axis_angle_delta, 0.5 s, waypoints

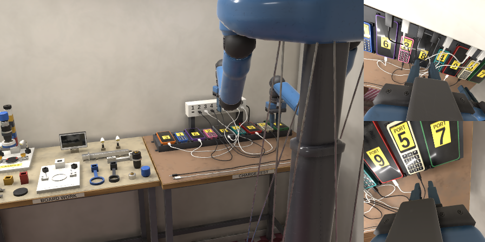R 496 -165 907, 0 0 -100, -13 -99 0, 21. L 609 81 987, 1 0 -100, 15 -99 0, 26. Base. Camera -1186 739 1608, 91 -22 -34, -25 -97 -3

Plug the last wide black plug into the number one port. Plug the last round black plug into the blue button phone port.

right position: -6.1 -7.3 0.1; rotation: 0.01 0.00 -1.00 30.1
left position: -15.9 10.6 -7.0; rotation: -0.01 0.01 1.00 31.1
